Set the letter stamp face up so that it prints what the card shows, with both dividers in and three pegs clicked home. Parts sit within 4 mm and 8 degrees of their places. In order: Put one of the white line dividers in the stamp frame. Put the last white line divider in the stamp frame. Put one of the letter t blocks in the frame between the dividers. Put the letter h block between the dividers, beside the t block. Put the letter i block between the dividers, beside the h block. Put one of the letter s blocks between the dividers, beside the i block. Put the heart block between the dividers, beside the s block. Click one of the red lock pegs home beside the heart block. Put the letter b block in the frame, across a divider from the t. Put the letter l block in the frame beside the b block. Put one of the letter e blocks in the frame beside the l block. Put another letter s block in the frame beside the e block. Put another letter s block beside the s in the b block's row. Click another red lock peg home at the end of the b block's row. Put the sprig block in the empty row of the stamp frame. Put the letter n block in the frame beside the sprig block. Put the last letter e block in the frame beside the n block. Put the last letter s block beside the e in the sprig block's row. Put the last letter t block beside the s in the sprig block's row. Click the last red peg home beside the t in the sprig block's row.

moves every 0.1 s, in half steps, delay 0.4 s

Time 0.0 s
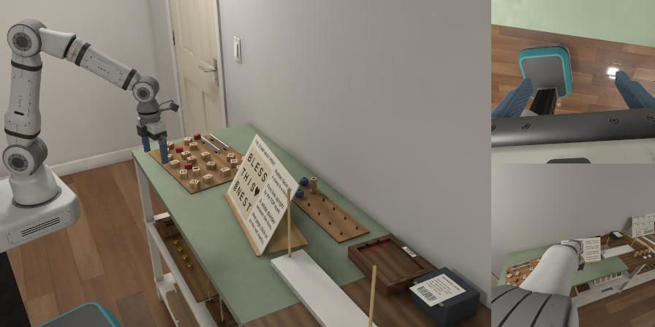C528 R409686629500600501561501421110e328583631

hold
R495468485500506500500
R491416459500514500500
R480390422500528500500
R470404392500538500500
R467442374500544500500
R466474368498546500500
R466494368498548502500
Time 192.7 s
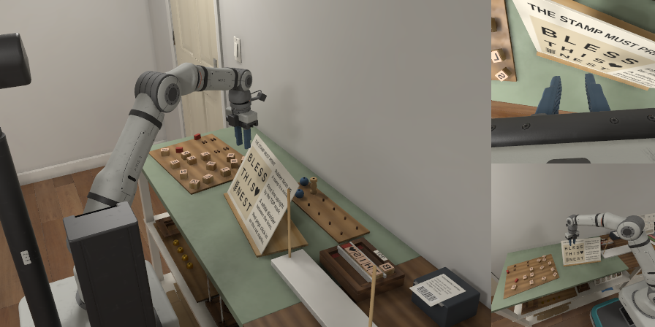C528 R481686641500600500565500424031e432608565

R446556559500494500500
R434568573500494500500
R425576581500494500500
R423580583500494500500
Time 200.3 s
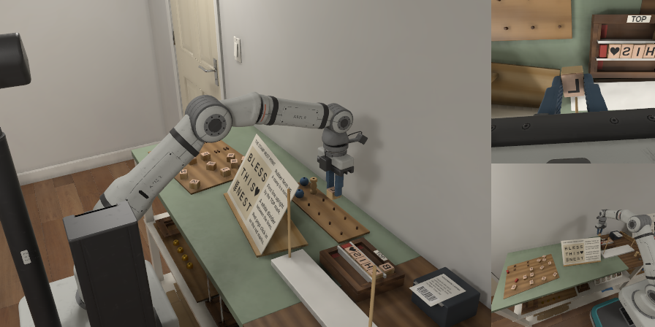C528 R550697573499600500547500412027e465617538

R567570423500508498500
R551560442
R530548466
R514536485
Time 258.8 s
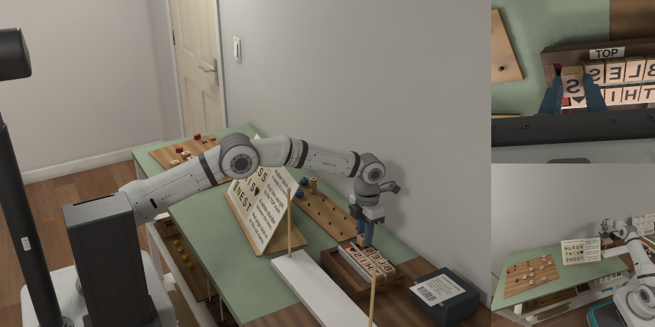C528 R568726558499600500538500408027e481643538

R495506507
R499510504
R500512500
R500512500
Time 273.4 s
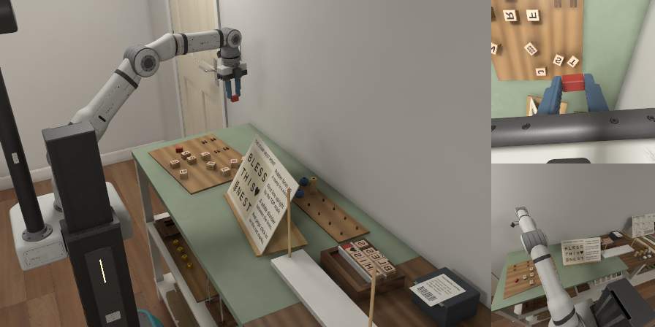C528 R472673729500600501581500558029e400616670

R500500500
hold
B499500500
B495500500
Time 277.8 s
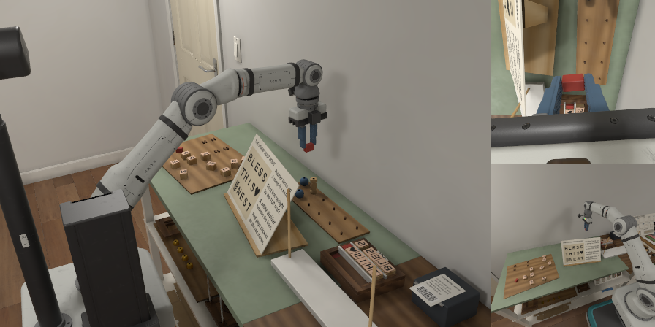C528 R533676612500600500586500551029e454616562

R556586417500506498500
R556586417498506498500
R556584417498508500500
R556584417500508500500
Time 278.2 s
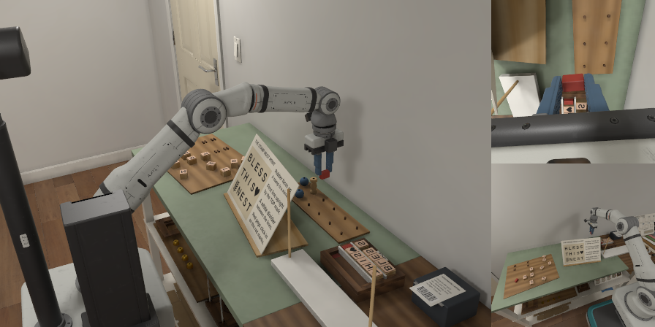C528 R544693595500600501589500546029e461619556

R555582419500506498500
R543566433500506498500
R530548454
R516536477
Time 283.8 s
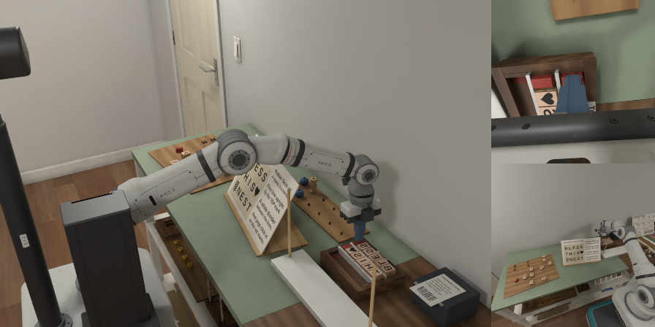C528 R565730563500600500592500539000e480642542

R500522500
hold
hold
R500500500
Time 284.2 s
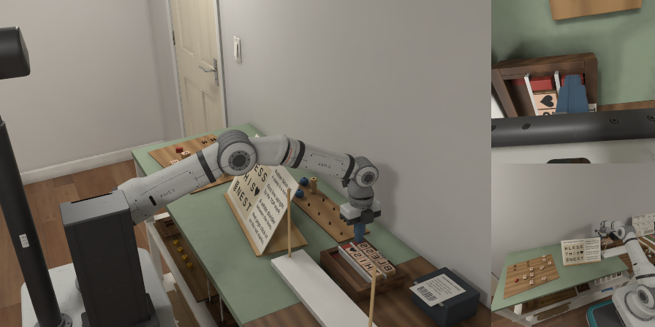C528 R565731563500600500592500539000e480643542

R498482500
R498478500
hold
R500498500
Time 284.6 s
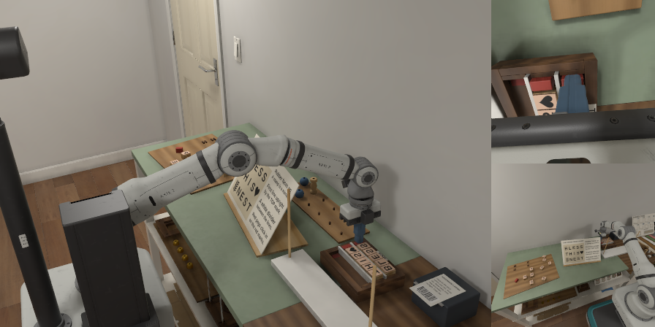C528 R565731563500600500592500539000e480643542

hold
hold
R500494500500500500536
R499488504500502500500
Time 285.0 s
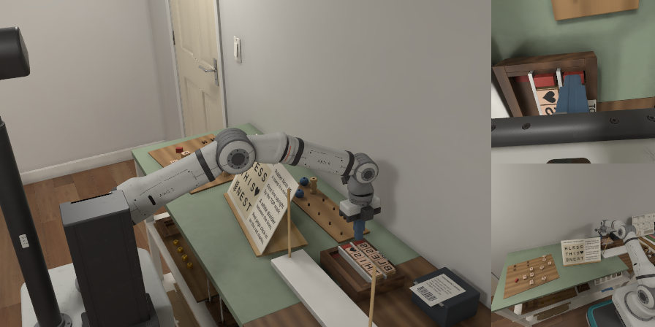C528 R565728563500600500592500539000e479642542

R492470522500510500500
R482456548500522500500
R470454581500536498500
R462466602500546500500
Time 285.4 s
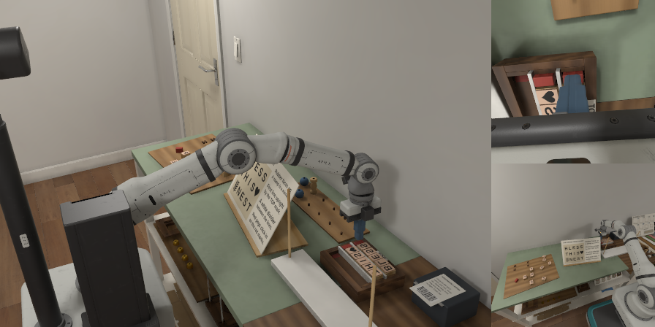C528 R565728563500600500592500539000e479642542

R455482614500552500500
R456494616500552500500
R456494616500552500500
R459488611500550500500
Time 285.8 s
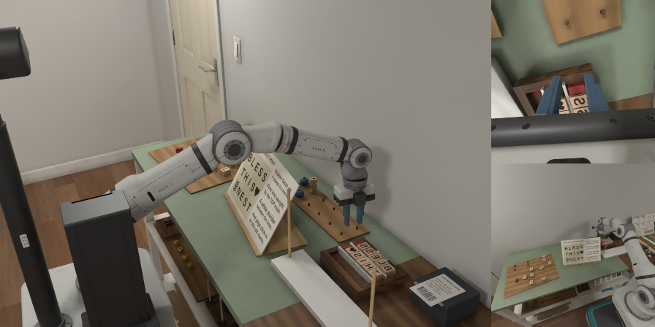C528 R561720575500600500598500521034e476637546

R467486589500542500500
R474488561502530500500
R487492531502516500500
hold
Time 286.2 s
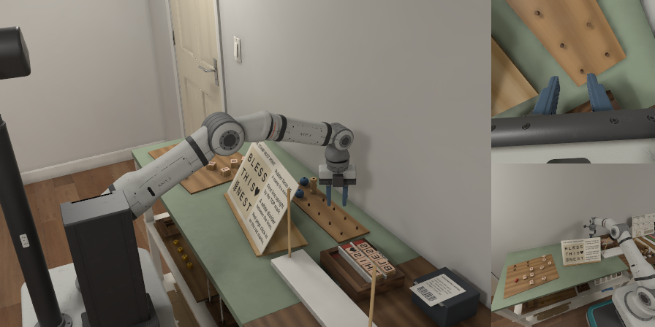C528 R553718595500600500599500489036e472636558

hold
hold
hold
B503500501
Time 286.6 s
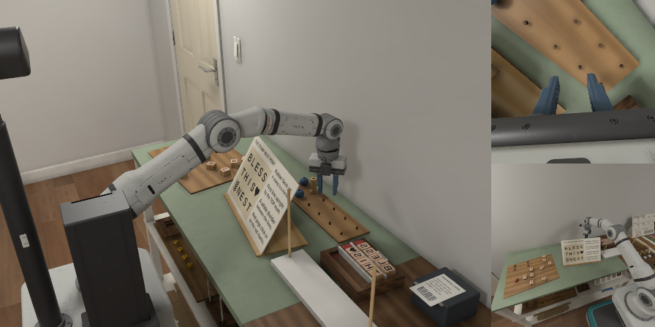C528 R548716609500600500594500467036e469637564

B513500503
B526500507
R497500507 B536500511
B539500513
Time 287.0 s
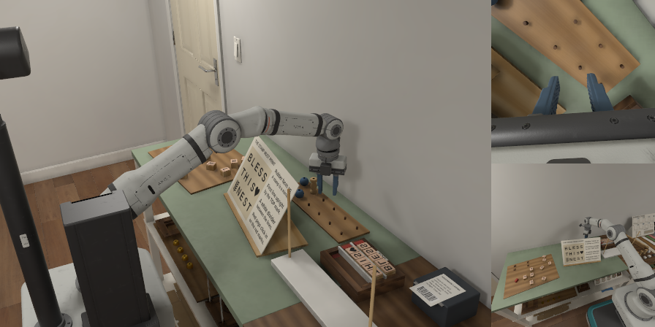C528 R548716609500600500594500467036e469638564

B536500514
B526500512
hold
hold
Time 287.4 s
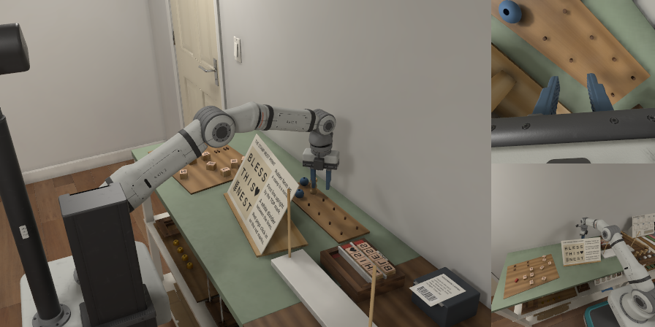C528 R542716621500600500595500468036e465638573

hold
hold
R497496505500502500500 B500500500
R488480512500508500500
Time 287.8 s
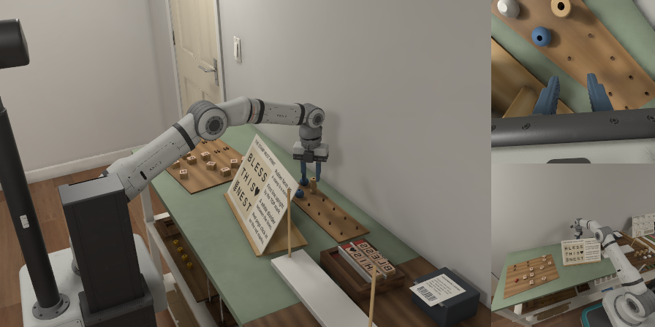C528 R537716632500600500595500470036e459638585

R473458529500518500500
R451432554500528500500
R437414568500538500500
R432404573500542500500
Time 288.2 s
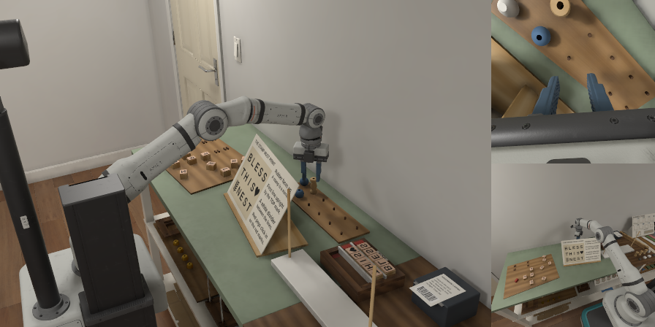C528 R537716632500600500595500469036e459638585

R428408576500544500500
R424416575500544500500
R420422573500544500500
R413432570500542500500
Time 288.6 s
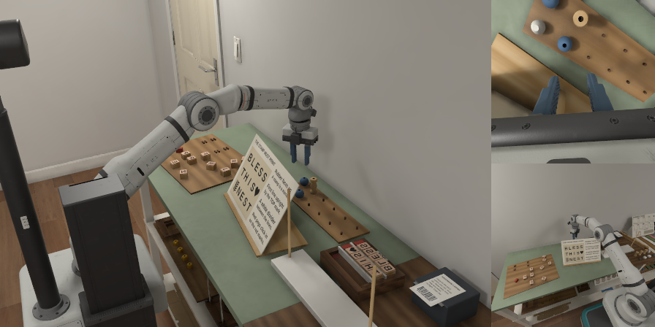C528 R527701642500600500586500449036e453631588

R409444569502542502500
R402464566502542502500
R400482565500544500500
R398510565500544500500
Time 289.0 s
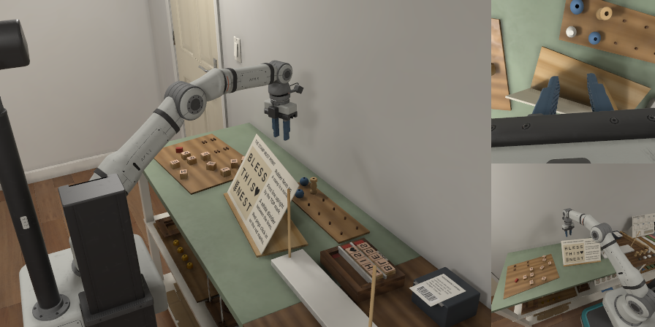C528 R512684657501600499567499425036e444625594

R400534565500544500500
R404556564502542502500
R408570565502542502500
R412584567500544500500
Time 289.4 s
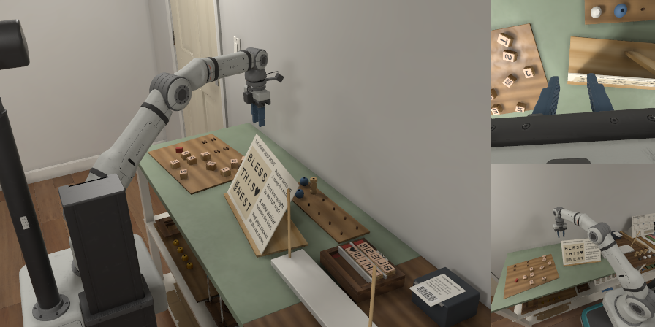C528 R492678671501600499541499409036e434620599

R415590568500544500500
R415590570502542500500
R415588570502542500500
R417590568502544500500
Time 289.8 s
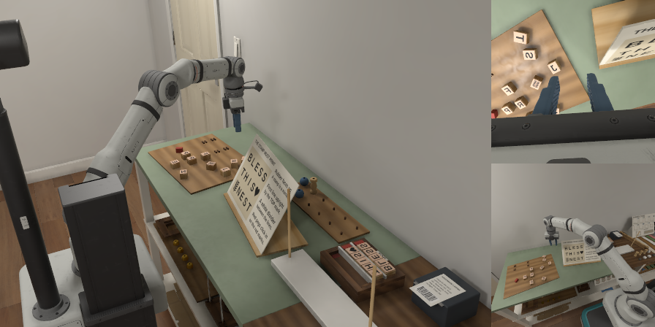C528 R473690684500600500512500401036e425619605

R420594565500542502500
R437588554502534502500
R454578539502524500500
R477556518502512500500
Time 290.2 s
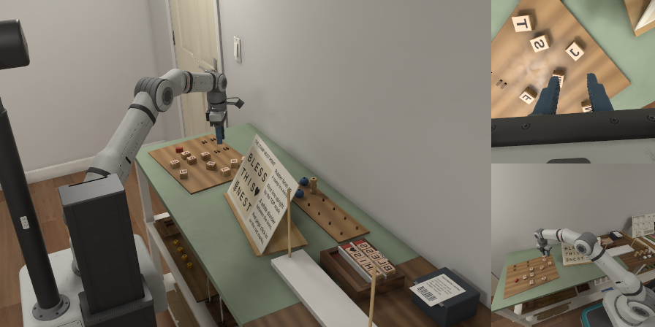C528 R455708698500600499482499402036e418627615

R491536506
R500516500
R500506500
R500500500500500500500
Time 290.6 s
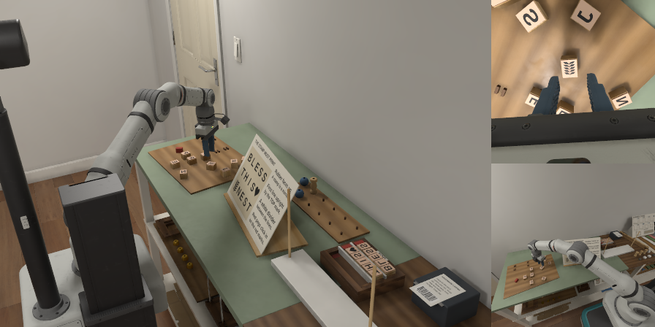C528 R444724707500600499462499407036e413639624

hold
hold
R504514501
R509528503
R509538503
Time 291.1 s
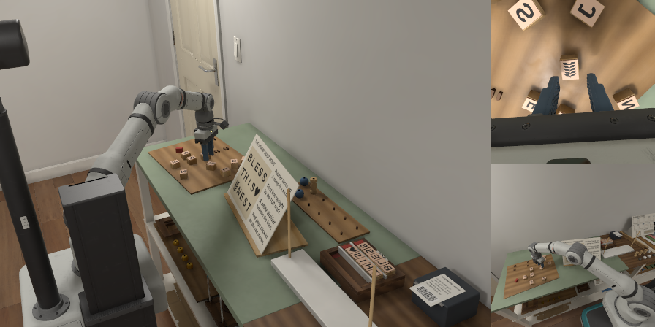C528 R443729708500600500461500408036e413641625

R507534503
R502530502
R502526500
R500514500
hold
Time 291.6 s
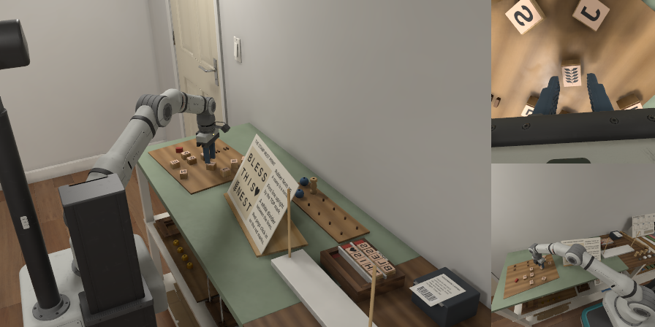C528 R444733709500600500461500408036e414645626

hold
hold
R500500500500500500464
hold
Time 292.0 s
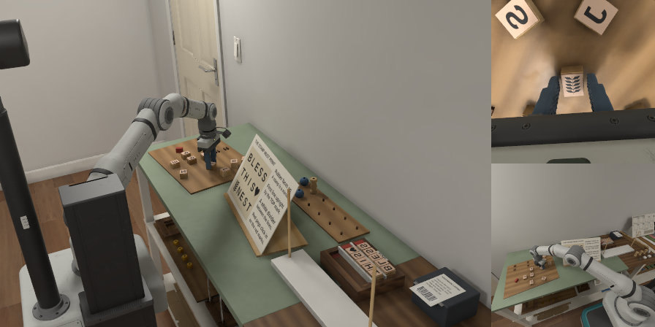C528 R445739709500600500461500408036e415648627

hold
hold
hold
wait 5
R500492500
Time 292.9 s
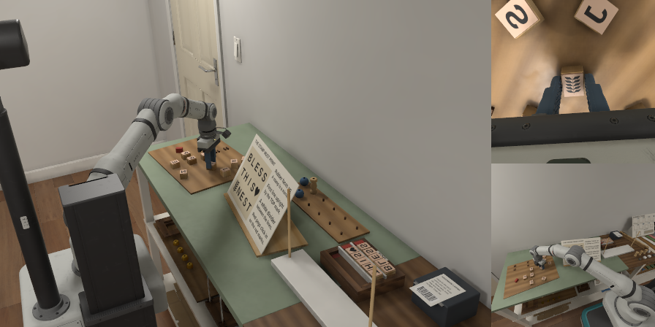C528 R445739709500600500461500408028e415648627

R500480500
R500464500
R500450498
R508436488500498500500
R521426468500496500500
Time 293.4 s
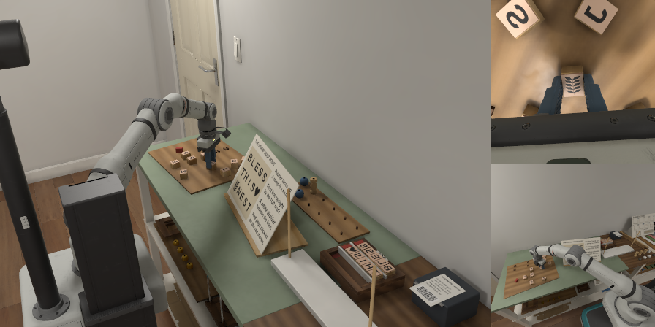C528 R445738709500600500461500408027e415648627

R538420438500492500500
R555418413500490500500
R565424397498488500500
R570434392498488500500
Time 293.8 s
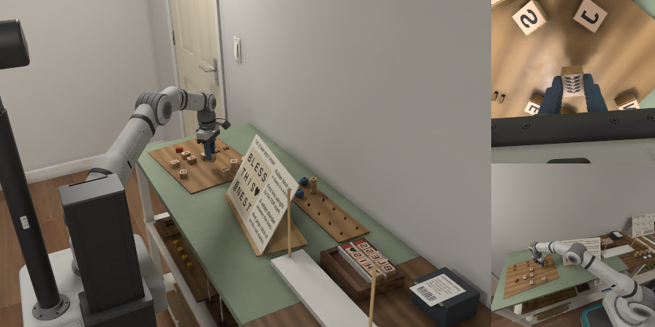C528 R445727708500600500462500408027e414642625

R568438390498486500500
R568436390498486500500
R570428390498486500500
R570424392498488500500
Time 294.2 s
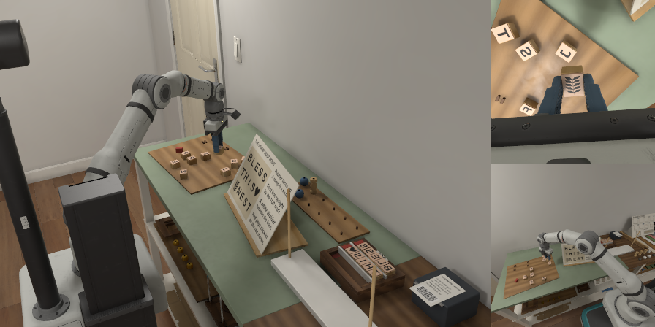C528 R455713693500600500467500406027e417624613

R570422392500488500500
R572422392498486500500
R574424393498486500500
R577430395498486500500
